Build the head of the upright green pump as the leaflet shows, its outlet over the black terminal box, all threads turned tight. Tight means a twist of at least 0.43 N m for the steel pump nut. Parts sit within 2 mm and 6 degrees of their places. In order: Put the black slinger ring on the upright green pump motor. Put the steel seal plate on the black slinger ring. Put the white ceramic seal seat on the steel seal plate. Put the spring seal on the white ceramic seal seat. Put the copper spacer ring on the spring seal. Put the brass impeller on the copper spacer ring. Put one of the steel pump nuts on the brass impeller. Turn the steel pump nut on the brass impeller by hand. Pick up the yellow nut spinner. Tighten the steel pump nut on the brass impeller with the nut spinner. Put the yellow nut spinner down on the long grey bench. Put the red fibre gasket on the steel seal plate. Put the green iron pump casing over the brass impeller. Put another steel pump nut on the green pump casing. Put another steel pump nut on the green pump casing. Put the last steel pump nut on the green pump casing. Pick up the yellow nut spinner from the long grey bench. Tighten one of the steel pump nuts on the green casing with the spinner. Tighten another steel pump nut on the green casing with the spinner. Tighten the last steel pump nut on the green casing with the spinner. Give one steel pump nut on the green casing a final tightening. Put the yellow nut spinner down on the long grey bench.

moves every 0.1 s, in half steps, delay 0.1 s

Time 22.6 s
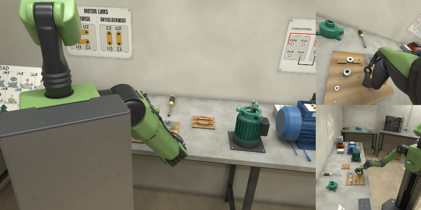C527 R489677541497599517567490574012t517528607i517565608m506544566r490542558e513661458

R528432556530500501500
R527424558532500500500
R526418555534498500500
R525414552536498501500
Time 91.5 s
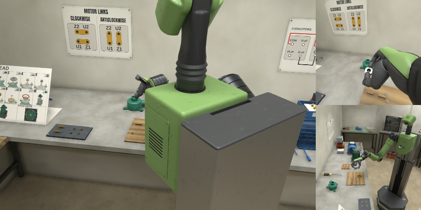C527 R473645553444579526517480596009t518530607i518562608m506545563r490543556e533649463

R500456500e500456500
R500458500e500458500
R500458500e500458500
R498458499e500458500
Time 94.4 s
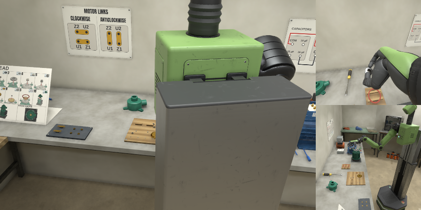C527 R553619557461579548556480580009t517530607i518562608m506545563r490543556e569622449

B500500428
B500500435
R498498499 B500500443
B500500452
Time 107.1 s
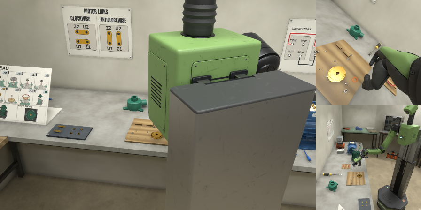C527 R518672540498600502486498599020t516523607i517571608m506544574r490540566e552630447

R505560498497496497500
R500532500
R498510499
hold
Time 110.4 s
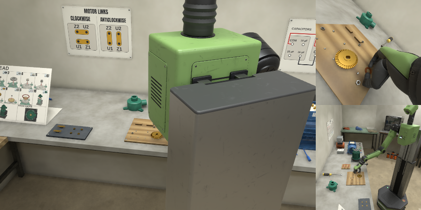C527 R516695539500600501479499598010t517528607i518562608m506544574r490540566e548628449

Rt501505497i501495497m500500497r500500497
Rt500506498
Rm500500497r500500497
R502502501m500500497r500500497
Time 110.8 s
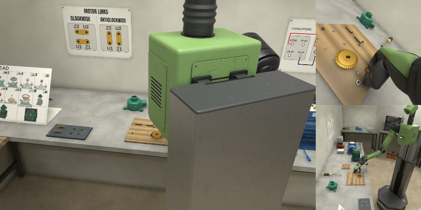C527 R516695539500600500479499598009t518529606i518563607m506544571r490540564e548629449

Rm500500497
Rm500500497r500500497
hold
R502498501m500500497r500501497
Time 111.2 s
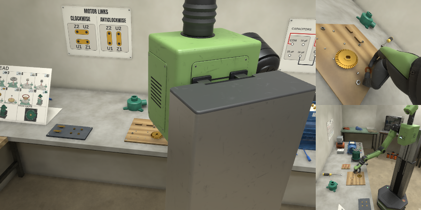C527 R516695539500600500479499598009t518529607i518563608m506544568r490540560e548629449

R502490501
R499478502i501493497m500500497r500501498
R499466502500502500500
R499460504
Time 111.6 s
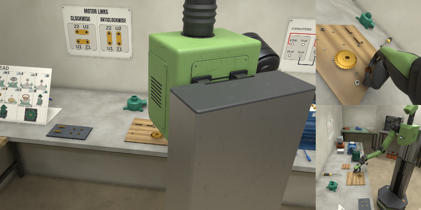C527 R516693539500600500479500598009t518529607i518563608m506544565r490541557e548629448

R495454509503504503500m500501499r500501499
R488450519508506507500
R482448530514508514500
R474444539519508518500
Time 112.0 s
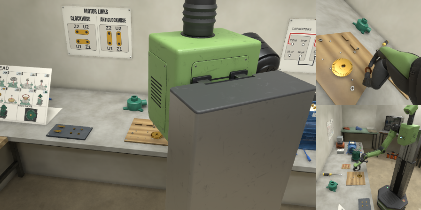C527 R515684541497600503482497598010t518529607i518563608m506545563r490542556e549629448

R469440546522508521500
R466436549525508525500
R466432549526510527500
R467428547525508529500
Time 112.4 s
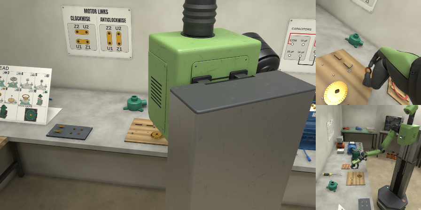C527 R509671551484597518490480597010t518529607i518563608m506545563r490542556e548628450

R468424544525508529500
R472424541523506528500
R474428535522506526500
R480446524518504520500
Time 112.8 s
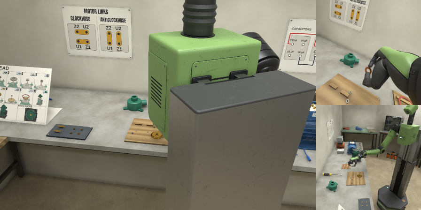C527 R501655561466587536502462592010t518529607i518563608m506545563r490542556e546626453

R491472512
hold
hold
R501502498500500500500
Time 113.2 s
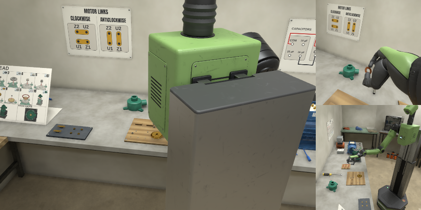C527 R499648564459580543507455589010t518529607i518563608m506545563r490542556e545625454

hold
hold
hold
R498502499
hold
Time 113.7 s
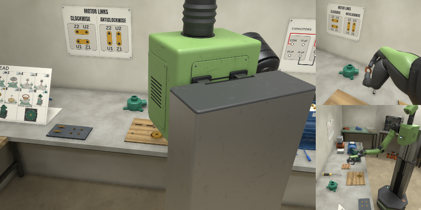C527 R499648564459580543507455589010t518529607i518563608m506545563r490542556e545625454

hold
hold
R500494500
R500482500e500484500
R500466500e500466500
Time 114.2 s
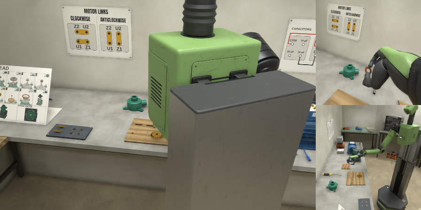C527 R499648564459580543507455589010t518529607i518563608m506545563r490542556e545625454

R500452500e500456500
R501448498e500456500
R500448500e500456500
R500456500e500456500
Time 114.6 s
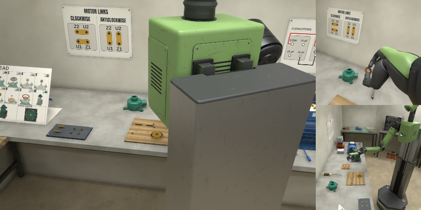C527 R499637564459580543507455589010t518529607i518563608m506545563r490542556e545618454

R500460500e500458500
R500466500e501458498
R500478500e501466498
hold
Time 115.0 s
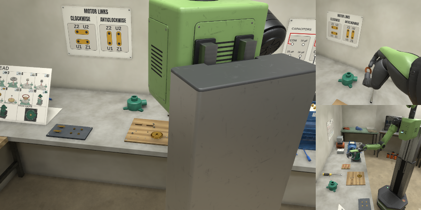C527 R499629564459580543507455589010t518529607i518563608m506545563r490542556e545609454

hold
hold
hold
hold
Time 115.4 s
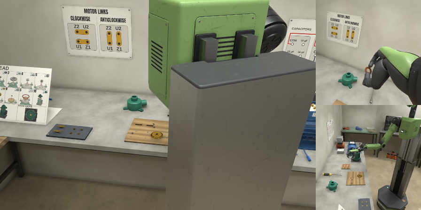C527 R499629564459580543507455589010t518529607i518563608m506545563r490542556e545607454

B500500496
B500500485
B500500469
R504500500 B500500453
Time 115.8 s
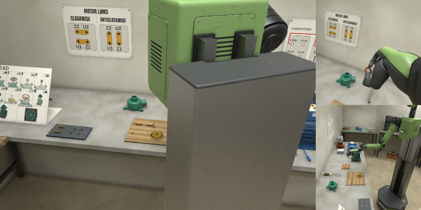C527 R503629565460580544509455589010t518529607i518563608m506545563r490542556e546607453

B500500441
B500500432
R501498498 B500500428
B500500427
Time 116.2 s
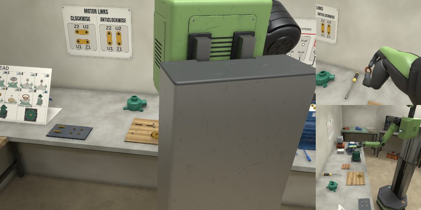C527 R537629565469580551524455586010t518529607i518563608m506545563r490542556e559607448

B500500432
B500500440
B500500451
B500500465
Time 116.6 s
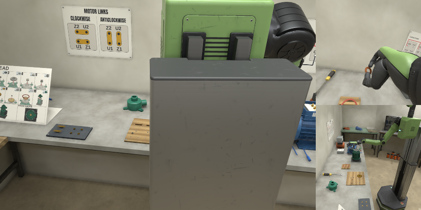C527 R573629559479580556540455580010t518529607i518563608m506545563r490542556e572607440

R497500501 B500500482
R497500503
R497500503
hold
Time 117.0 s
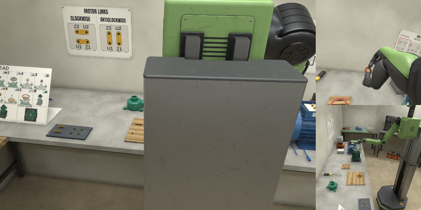C527 R581629556481580557544455578010t518529607i518563608m506545563r490542556e576607436

hold
hold
R520500488490502498500
R539502476479506494500
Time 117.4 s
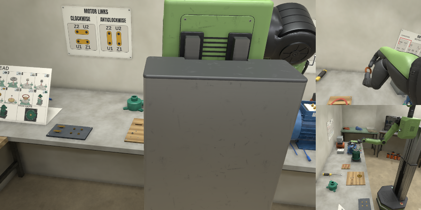C527 R581629556482581556544456578010t518529607i518563608m506545563r490542556e576607436

R554502465471508493500
R561502459469510492500
R560496455469510492500
R557494451469510492500
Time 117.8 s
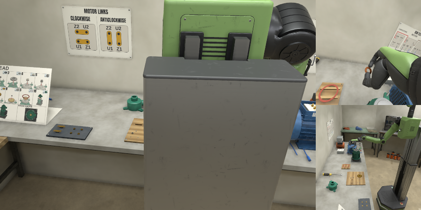C527 R593630548489591539547470583010t518529607i518563608m506545563r490542556e582606436

R555490446468512494500
R553488441468512494500
R552484436466512493500
R548488435468512494500
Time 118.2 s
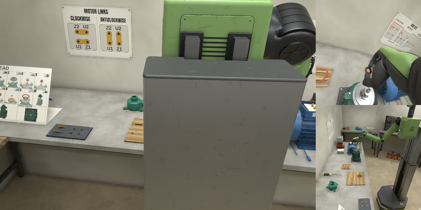C527 R605628536496598518553487584010t518529607i518563608m506545563r490542556e589604435

R540504445472510496500
R530528456478506496500
R517544472t498505497i501494498r499501500
R506546490496498499500
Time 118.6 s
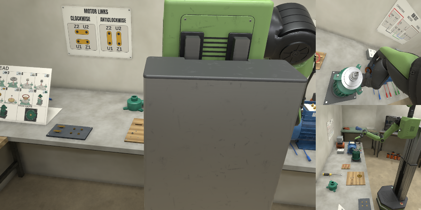C527 R612631524500600501558500582010t518529607i518563608m506545563r490542556e594603433

R501530498
hold
R499500502
hold
R497500501
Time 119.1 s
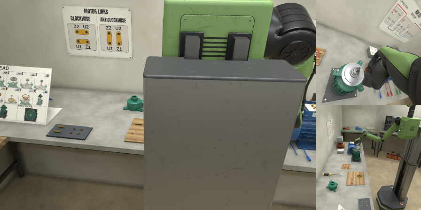C527 R613636524500600500557500582009t516530607i518563608m506545563r489543556e594605431

R486502508502494501500
R476506517502490501500
R476510519502490501500t501504497i501493497
R479514516502492501500
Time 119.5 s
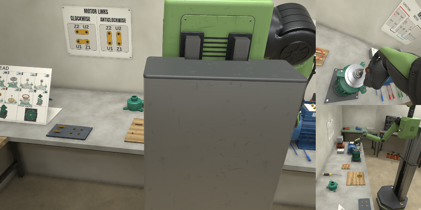C527 R610637526500600501553499585009t516530607i518563608m506545563r489543556e593605432

R486518508502494501500
R495516502
hold
R500502500
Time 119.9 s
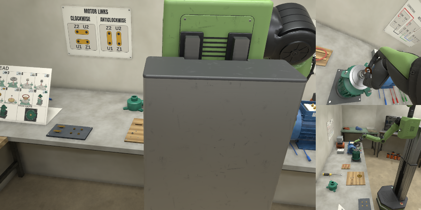C527 R608640527499600502550499586009t517530606i518563608m506545563r489543556e591605432

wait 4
R500498500
hold
hold
R500502500
R500506500
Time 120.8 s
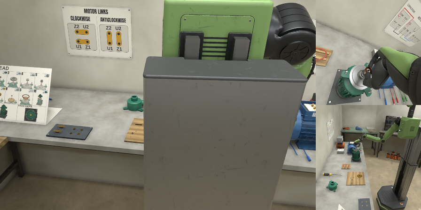C527 R608640527499600502550499586009t517530606i518563608m506545563r489543556e591605432

R500510500500498500500
R500512500
R500512500
R500510500
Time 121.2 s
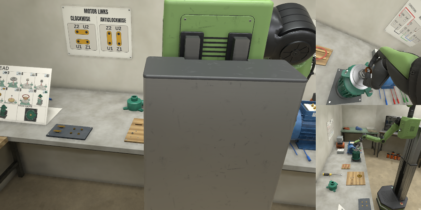C527 R608642528499600502550499587010t517530606i518563608m506545563r489543556e590605432

R500514500500498500500
R499512502
R500510500
hold
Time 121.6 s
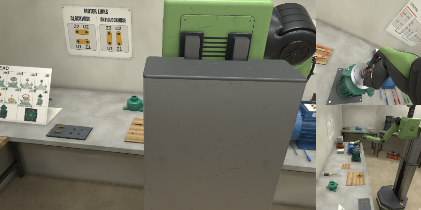C527 R608645527500600502549498587010t517530606i518563608m506545563r489543556e590606432

hold
hold
Rt500502499i501495498
Rt500501500i500499500
Rt500499500i500501500
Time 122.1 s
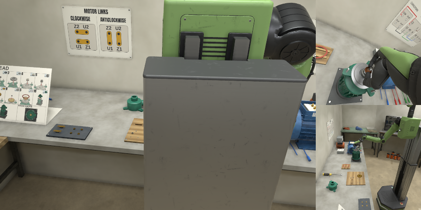C527 R608645527500600502549498587010t517530606i518563608m506545563r489543556e590606432

Rt500497500i500503500
Rt499495500i499505500
Ri499506500m500499505r500498504
Ri500504499m500499506r501497506
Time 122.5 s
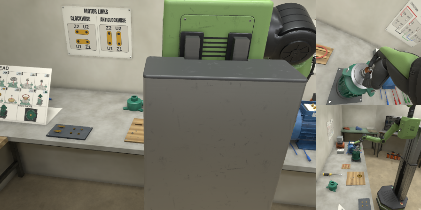C527 R608645527500600502549498587014t517527607i517566609m506545563r489543556e590606432

Rt500499500i500501499m500500506r501497507
Rm500500506r500499505
Rm500500505r500500504
hold
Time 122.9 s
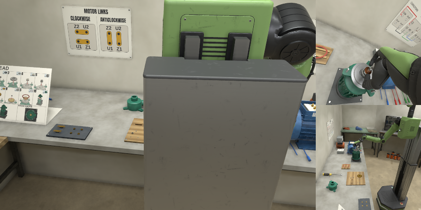C527 R608645527500600502549498587018t516524607i517570608m506544570r490540563e590606432

Rm500500502
hold
R500490500
R500464500500502500500
R492450503506506502500
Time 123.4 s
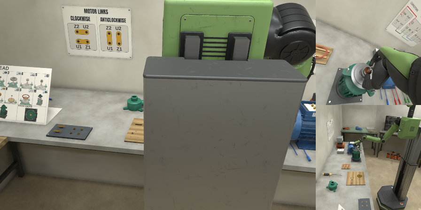C527 R608644527500600502549499587017t517524607i517569608m506544574r490540566e590606432

R474462507516506508500
R456484509525506514500
R448494508530506516500
R448498506531506518500
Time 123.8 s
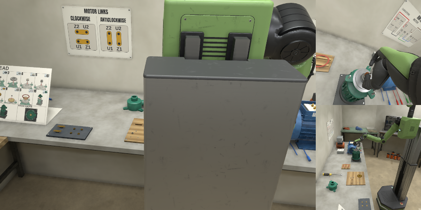C527 R603637529495599512553492585017t517524607i517569608m506544574r490540566e589607430

R449498504531506520500
R448494502531504520500
R449490498531504520500
R451486494530504522500
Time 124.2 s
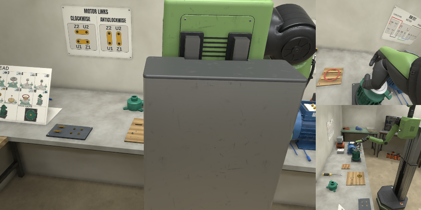C527 R591635531481591537558481579017t517524607i517569608m506544574r490540566e584613420

R452482492529504524500
R460484491524504522500
R477492493
R493498497503500503500
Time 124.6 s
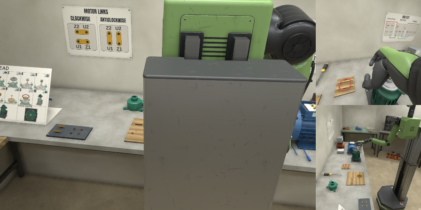C527 R581632530469579553564476573017t517524607i517569608m506544574r490540566e580616413

hold
hold
hold
hold
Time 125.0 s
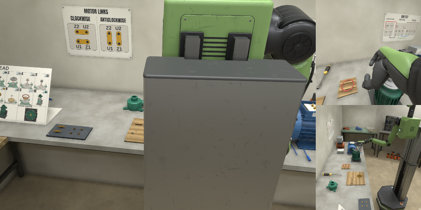C527 R581632530469579553564476573017t517524607i517569608m506544574r490540566e580616413

Rt501499502i500503504
Rt501491511i498512513
Rt503478517i498525516
Rt499470514i499527511
Rt500474506i500521503
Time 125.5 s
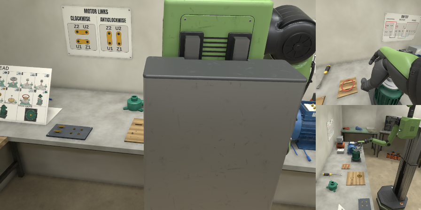C527 R581632530469579553564476573043t519509622i515590624m506544574r490540566e580616413

Rt497486500i501511499
Rt498494498
hold
hold
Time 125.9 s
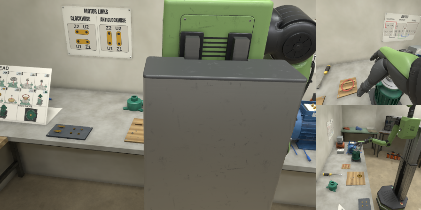C527 R581632530469579553564476573071t516488623i515606624m506544574r490540566e580616413

B500500505
B500500517
B500500533
R495500502 B500500548
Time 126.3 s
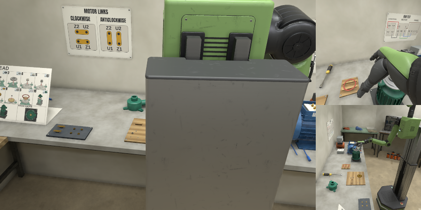C527 R577632531467579552562476575072t515488623i516606624m506544574r490540566e580616414

B500500559
B500500567
B500500573
R498500499 B500500576
